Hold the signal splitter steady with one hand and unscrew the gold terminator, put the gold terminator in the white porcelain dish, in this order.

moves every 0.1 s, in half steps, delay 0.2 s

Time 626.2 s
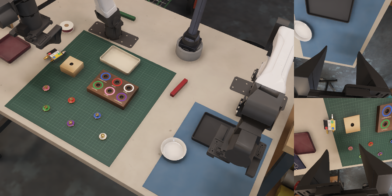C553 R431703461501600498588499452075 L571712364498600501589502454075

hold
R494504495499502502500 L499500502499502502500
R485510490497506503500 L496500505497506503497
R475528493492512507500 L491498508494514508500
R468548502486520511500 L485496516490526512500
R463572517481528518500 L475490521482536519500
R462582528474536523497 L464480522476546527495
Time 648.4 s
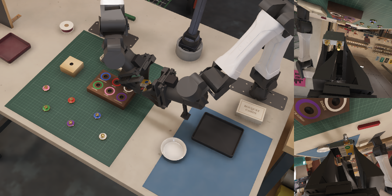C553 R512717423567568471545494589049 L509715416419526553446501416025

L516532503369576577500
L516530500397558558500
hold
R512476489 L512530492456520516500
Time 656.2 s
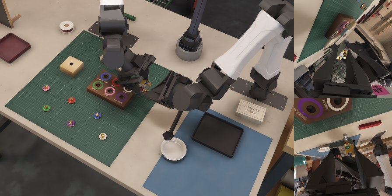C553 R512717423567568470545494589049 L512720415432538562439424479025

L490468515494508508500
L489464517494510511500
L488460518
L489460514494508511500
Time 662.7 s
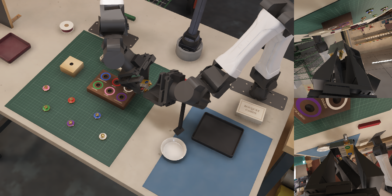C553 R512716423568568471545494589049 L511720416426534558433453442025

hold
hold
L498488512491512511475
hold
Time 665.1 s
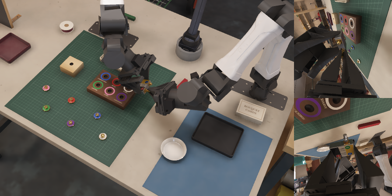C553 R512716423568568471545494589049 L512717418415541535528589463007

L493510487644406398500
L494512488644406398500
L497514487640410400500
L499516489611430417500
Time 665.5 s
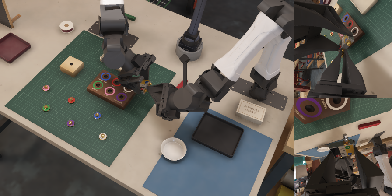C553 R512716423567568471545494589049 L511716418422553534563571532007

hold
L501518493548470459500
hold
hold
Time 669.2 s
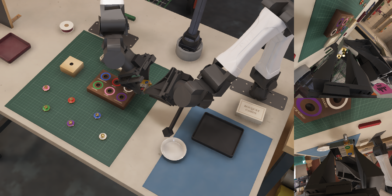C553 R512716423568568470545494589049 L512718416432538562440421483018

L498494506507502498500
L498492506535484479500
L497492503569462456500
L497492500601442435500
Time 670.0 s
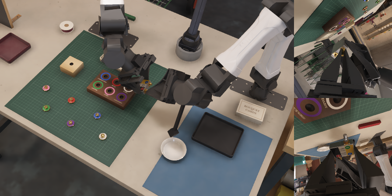C553 R512716423567568471545494589049 L512718416428533561433445450007

L495498496638412411500
L494500495640410410500
L493500492641410411500
L493502492640408410500
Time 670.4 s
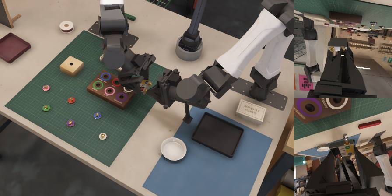C553 R512716423568568471545494589049 L512717417420530551449511414007

L493504489641406408500
L494506488642406407500
L494508488643406402500
L494510488644406401500
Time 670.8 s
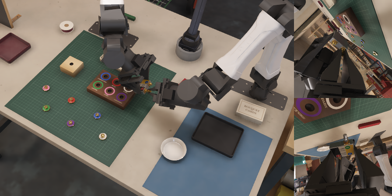C553 R512716423568568471545494589049 L512717417415535540496571429007

L496510489646406399500
L496512489644406398500
L495512491645406396500
L496514492645408396500
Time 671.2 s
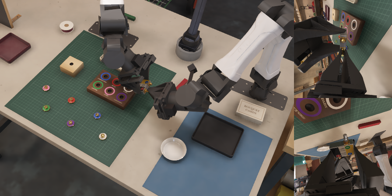C553 R512716423568568471545494589049 L512716417418546533545589488007

L497514495640412400500
L499514494612430418500
L501512493579450440500
L505510491551468459500
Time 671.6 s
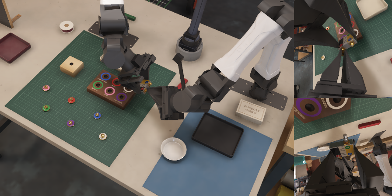C553 R512716423568568471545494589049 L511716417426557536566550555007

L510506490533478472500
L518498487525484479500
L524494483522488482500
L524492483518490484500
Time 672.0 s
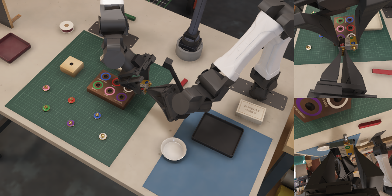C553 R512716422568567470545494589049 L511716416431560540561518578007

hold
L518496487
hold
L514498489506492489518
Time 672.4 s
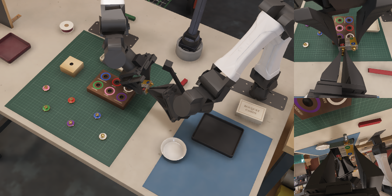C553 R513715422569566470544495590049 L512715416432560542559511580007

L513498487506492489500
hold
hold
L502494494500496497500
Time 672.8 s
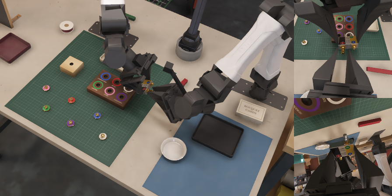C553 R513715422569566470543495590049 L514715415433561543558507581025

L496500499487502503500
L489506504471510510500
L488506506445526527500
L489504504418544547500
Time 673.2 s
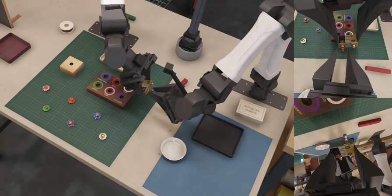C553 R513715422569566470543495590049 L514716415434561543558506581025

L492500504399558562500
L497500503387566570500
L500500503380572575500
L500496503379572577500
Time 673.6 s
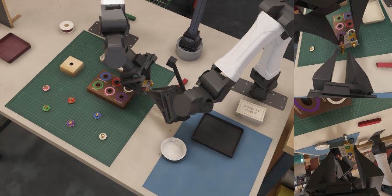C553 R513715422569566470543495590049 L513717416431562537567537565025

L500490500402558565500
L500488500428540548500
hold
hold
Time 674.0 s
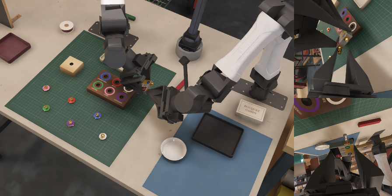C553 R513715422569566470543495590049 L513718416423556531563575520025

L499496502486506511500
L498500499493500505500
L498496499496496505500
L499492502496494505500
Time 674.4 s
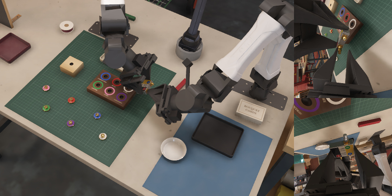C553 R513715422569566470543495590049 L513718416421554530558581507025

L499490504496492505500
L499486507495492506500
hold
hold
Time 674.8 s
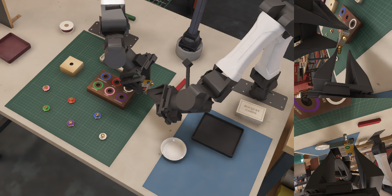C553 R513715422569566470543495590049 L513718416420553529557581508025

hold
L498488499
L500490500496496505475
hold
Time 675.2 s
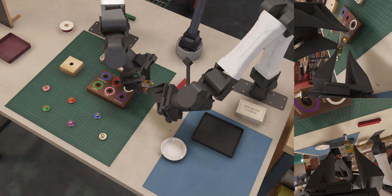C553 R513715422569566470543495590049 L513717416420553528557582508025

L504498501
L506500502498496499500
L506500502504494495500
L504502501528480481500
L503504503559462465500
L503506503584446450500
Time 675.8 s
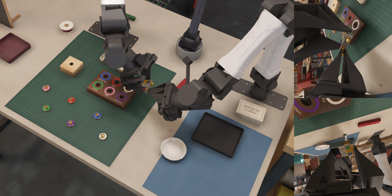C553 R513715422569566470543495590049 L512716416419551527555583507007

L502506504603436439500
L502506504614430432500
L502506504614432432500
L500504503595446443500
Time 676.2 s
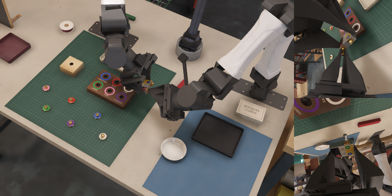C553 R513715422569566471543495590049 L512716416422556528562569536007

L503502503
L506498499545476472500
L510492498531486481500
L517486495524490486500
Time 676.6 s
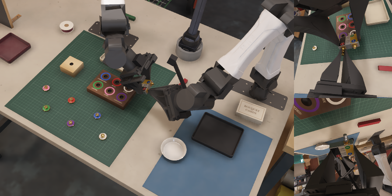C553 R513715422569566471543495590049 L512716416428561533560531574007

L523478493520492488500
L523478493518492491500
hold
hold
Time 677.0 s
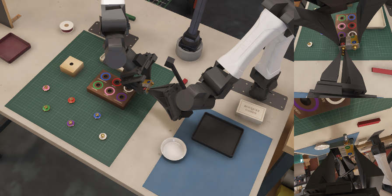C553 R514715422570566471543495590049 L513716416430562535557520579007

hold
L515482494508496496518
hold
hold
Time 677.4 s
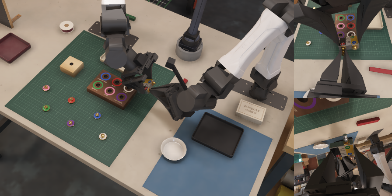C553 R514715422571565471542495591049 L514716416430562536557517580007

hold
L502478501500500503500
L493478505488506508500
L484480510473514517500
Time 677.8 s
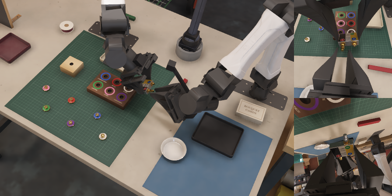C553 R514715422570565471543495590049 L515717415432563536556513582025

L484482510446530531500
L485484506417546549500
L487484503396560562500
L491486498381568571500
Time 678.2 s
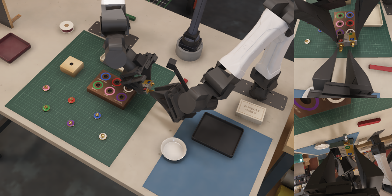C553 R514715422570566471543495590049 L515717417431563536560521577025

L497488500374572573500
L500492503375570572500
L500490503398556559500
hold
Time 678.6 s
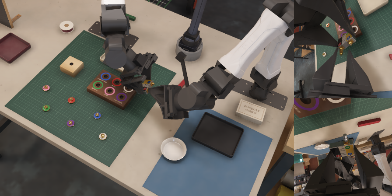C553 R514715422570566471543495590049 L514716417424558529565566539025

L498490499452524528500
hold
hold
L500490503487504510475
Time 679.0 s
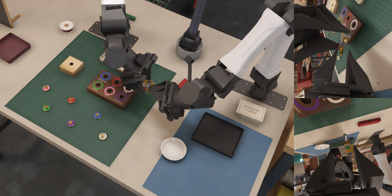C553 R514715422570566471543495590049 L514716417419552526555583504025

hold
hold
hold
L503496503499498502500
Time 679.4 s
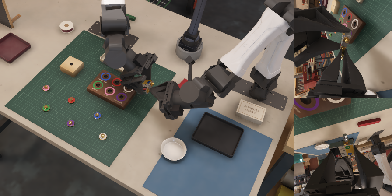C553 R514715422570566471543495590049 L513715417418551526553585500007

L503498503526482487500
L503500503558464467500
L502500501589444451500
L500502503613432437500
L500502503626424430500
L499502504627424428500
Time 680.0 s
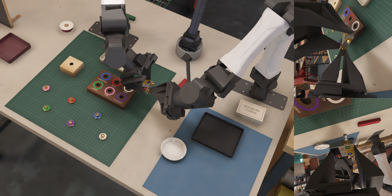C553 R514715422569566471543495590049 L513715416420554526560577523007

L500502503605440440500
L500500503576458456500
L504496501549474471500
L510492498533484481500
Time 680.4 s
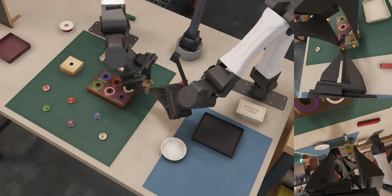C553 R514715422570566471543495590049 L513715416427561530560537571007

L518486494525490484500
L523480493523492488500
L523480493
hold
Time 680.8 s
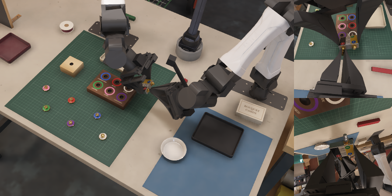C553 R514715422570566471543495590049 L514715416429563533557522579007

hold
hold
R487500500502506501500 L513484497502500501500
R480506509504512501500 L523498493498500499500
